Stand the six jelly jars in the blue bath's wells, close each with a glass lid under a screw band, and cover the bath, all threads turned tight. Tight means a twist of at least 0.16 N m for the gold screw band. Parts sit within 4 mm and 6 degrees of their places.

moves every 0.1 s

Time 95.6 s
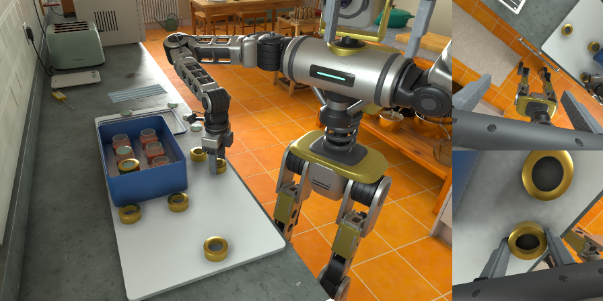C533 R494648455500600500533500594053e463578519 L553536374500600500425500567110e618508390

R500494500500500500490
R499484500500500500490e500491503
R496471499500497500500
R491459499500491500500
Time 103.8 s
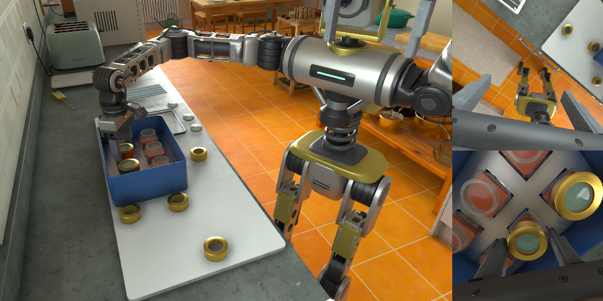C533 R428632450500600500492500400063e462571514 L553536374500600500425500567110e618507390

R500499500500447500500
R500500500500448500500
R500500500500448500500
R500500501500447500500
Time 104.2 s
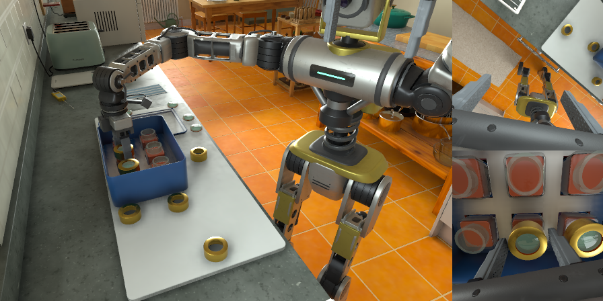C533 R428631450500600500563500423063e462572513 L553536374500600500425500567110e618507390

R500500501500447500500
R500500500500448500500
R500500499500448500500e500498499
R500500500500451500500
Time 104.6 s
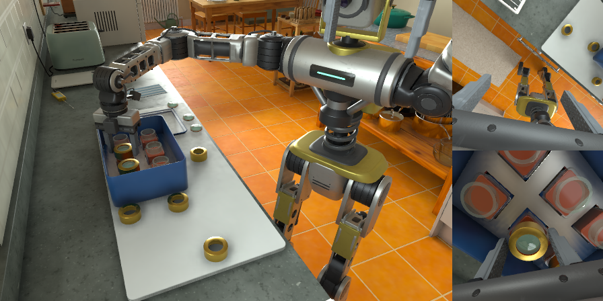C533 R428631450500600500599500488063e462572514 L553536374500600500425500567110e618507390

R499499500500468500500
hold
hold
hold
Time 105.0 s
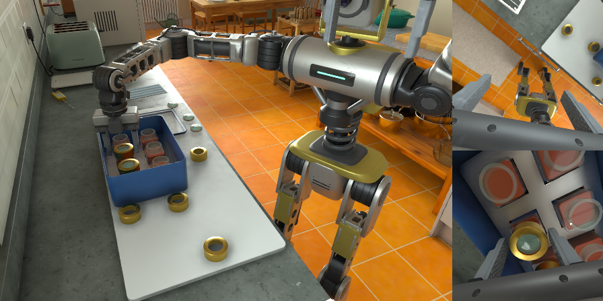C533 R427631450500600500599500516063e462572513 L553536374500600500425500567110e618507390

R501500500500500500484
hold
R500500500
hold
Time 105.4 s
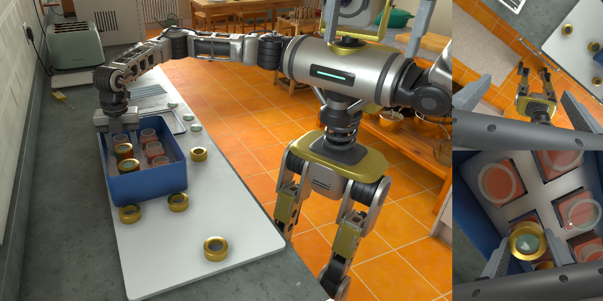C533 R428631450500600500599500517051e462572514 L553536374500600500425500567110e618507390

R499500500500512500500
R500501500500532500495
R500501500500547500500
R500501501500552500500
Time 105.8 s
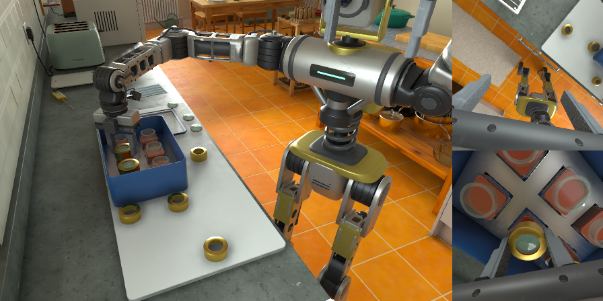C533 R428631450500600500595500468051e462572514 L553536374500600500425500567110e618507390

R500502501500552500500e500499500
R500502501500552500500
R500502500500552500500
R500502500500553500500
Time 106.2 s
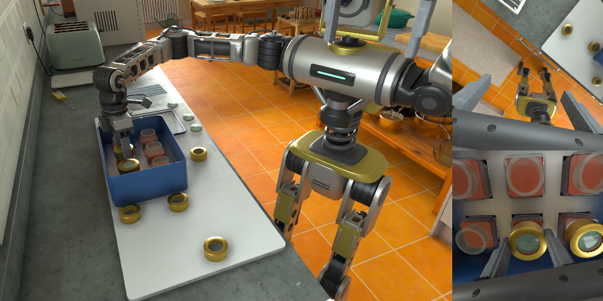C533 R428631450500600500547500412051e462572514 L553536374500600500425500567110e618507390

R500503500500553501500
R500503500500552501500e501497501
R500503501500552500500
R501503500500553500500
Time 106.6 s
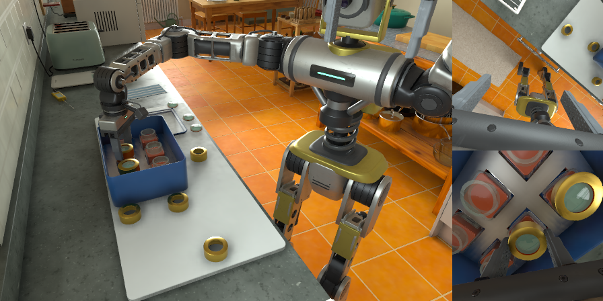C533 R428632450500600500472500404051e462571514 L553536374500600500425500567110e618507390

R501503500500553500500
R501504500500552500500
R501504500500546500500
R501504500500536500500
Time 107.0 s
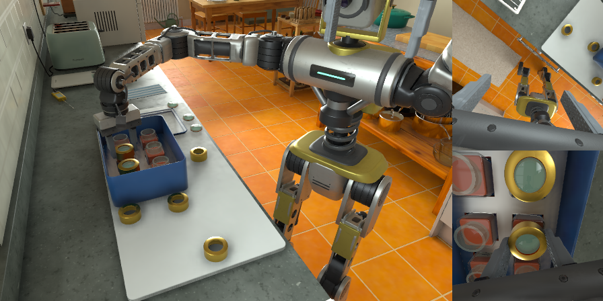C533 R428632450500600500417500445051e462572514 L553536374500600500425500567110e618507390

R500504500500525500500
R500504500500519500500
R500504500500515500500
hold
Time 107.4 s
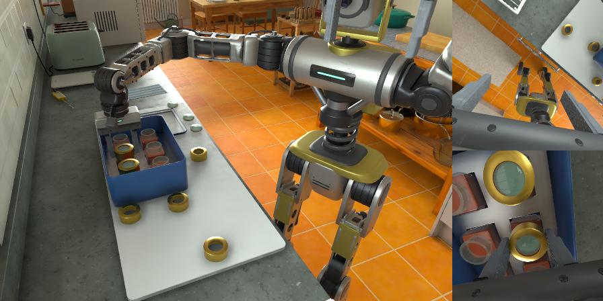C533 R428632450499600500407499463053e462572513 L553536374500600500425500567110e618507390

R500503501500504499492
hold
R500503501500502499504
hold
hold
R500503501500502500500
hold
hold
R500500500500500500500
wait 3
R500500500500500500510
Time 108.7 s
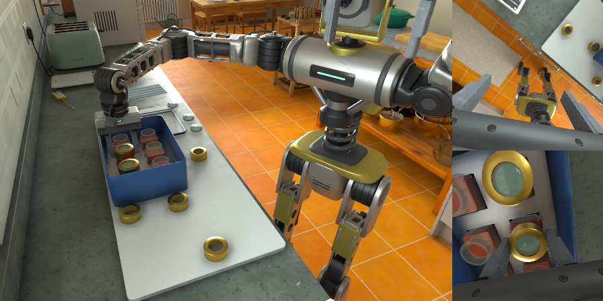C533 R428632450499600500407500464053e462572514 L553536374500600500425500567110e618507390

hold
hold
hold
hold
R500493500500502500500
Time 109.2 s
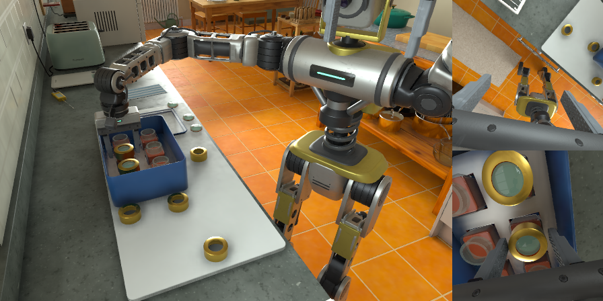C533 R428632450499600500406500465063e462572514 L553536374500600500425500567110e618507390

R500484501
R502470504500496500500
R505460508500489500500
R512462517500484500500
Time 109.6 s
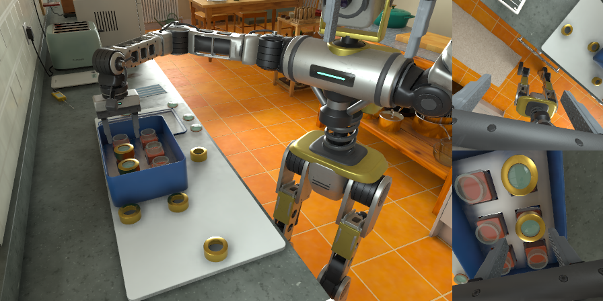C533 R429618452499600500410499456063e462569516 L553536374500600500425500567110e618507390

R519473528500482499500
R525487536500481499500
R527497539500481500500
R528506539500481500500
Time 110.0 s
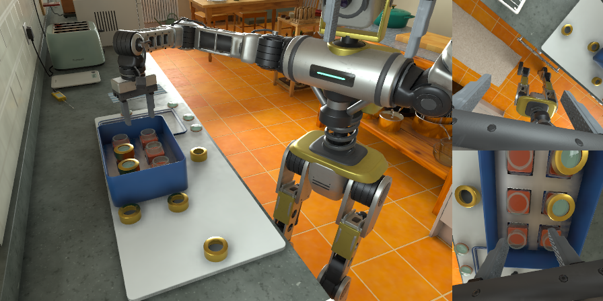C533 R440613467499600500425499433063e468570531 L553536374500600500425500567110e618507390

R528510539500481499500
R528511540501482499500
R528511540501482500500
R528511539500481500500
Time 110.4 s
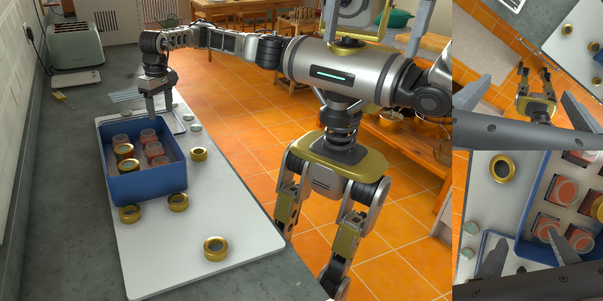C533 R452618484499600500446499416063e479574548 L553536374500600500425500567110e618507390

R527511539500481499500e536513532
R527512539501481499500e539516531
R527513539500481499500e544516529
R527515538500481500500
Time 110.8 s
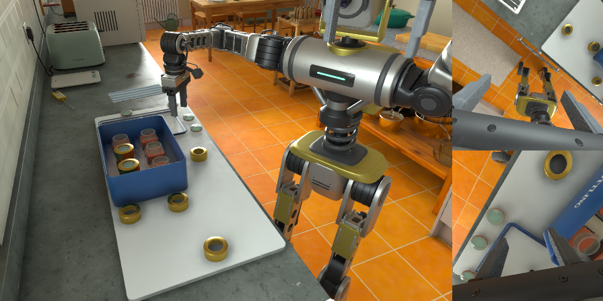C533 R462623499500600500469500405063e496581561 L553536374500600500425500567110e618508390

R526518537500481500500
R523523533501481500500
R519527527501482499500e540506512
R512527517500484499500e528506507
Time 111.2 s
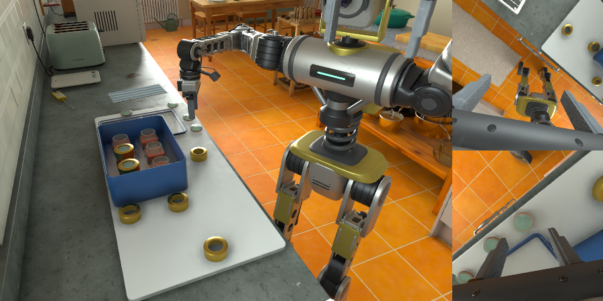C533 R472632513500600500495500400063e516583569 L553536374500600500425500567110e618507390

R506524508500487500500
R502515503500492500500
R500506501
R499501500500499500500
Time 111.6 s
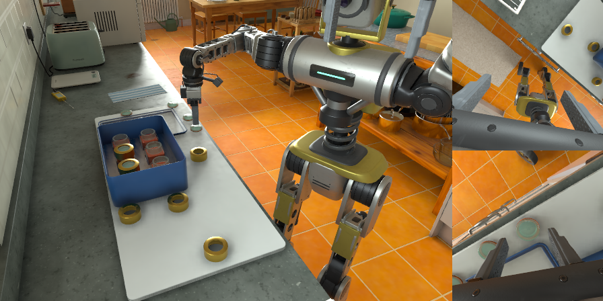C533 R473639515500600500508500400063e520584570 L553536374500600500425500567110e618507390

hold
R500500500500500500491
R500508500
R500518500
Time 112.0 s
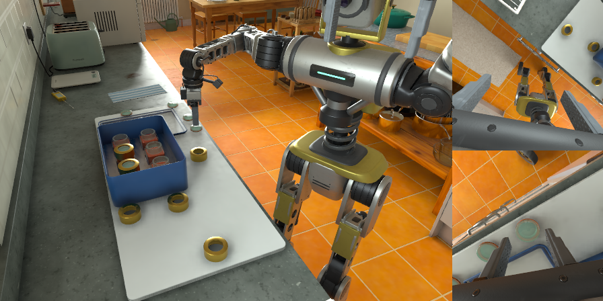C533 R473641515500600500509500400054e520584570 L553536374500600500425500567110e618507390

R500520500
R500516500e499504499
R500511500e500503500
R500507500
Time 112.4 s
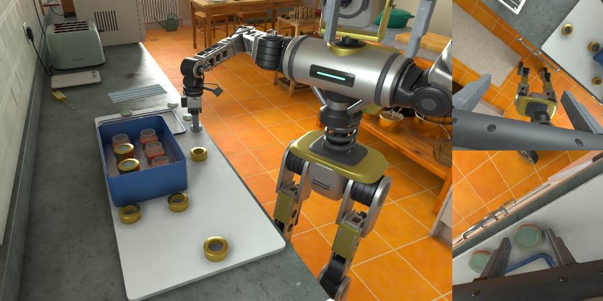C533 R473647515500600500509500400054e519584570 L553536374500600500425500567110e618507390

hold
R500501500
hold
hold
R500500500500500500460
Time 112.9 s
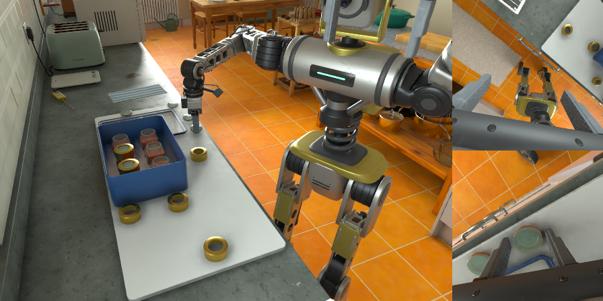C533 R473648515500600500509500400054e519584570 L553536374500600500425500567110e618507390

R500500500500500500460
R500500500500500500460
R500500500500500500490
R500499500500500500490
R499491499500500500490
